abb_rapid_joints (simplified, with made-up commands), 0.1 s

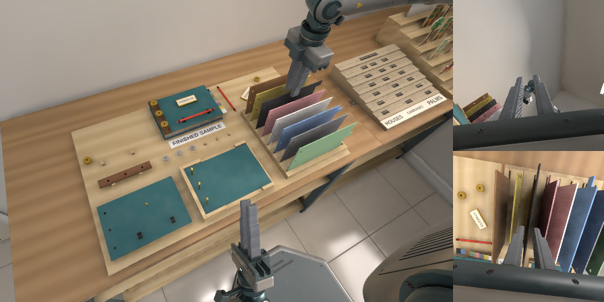R joints 90 35 -100 105 -92 81 -20, 586 -161 168, 0 0 -100, -100 0 0, 18. L joints 18 42 -102 107 -124 -97 16, 331 147 156, 68 -26 68, -71 0 71, 20. Torso joints 792. Base. Camera 201 310 695, 45 -30 -84, -47 -88 6
T_ROB_R: MoveAbsJ [90.2,35.5,-99.5,105.1,-92.4,80.8,-20.1], v10, fine, tool0;
T_ROB_R: g_MoveTo 18.4;
T_ROB_L: MoveAbsJ [18.1,41.7,-102.5,107.0,-124.5,-96.8,15.6], v10, fine, tool0;
T_ROB_L: g_MoveTo 20.3;
Set_torso [791.9];
Set_base [0.0,0.0,0.0];

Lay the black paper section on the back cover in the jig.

T_ROB_R: MoveAbsJ [88.2,35.2,-100.3,104.5,-94.5,79.4,-20.0], v150, fine, tool0;
Set_base [0.0,0.1,0.0];
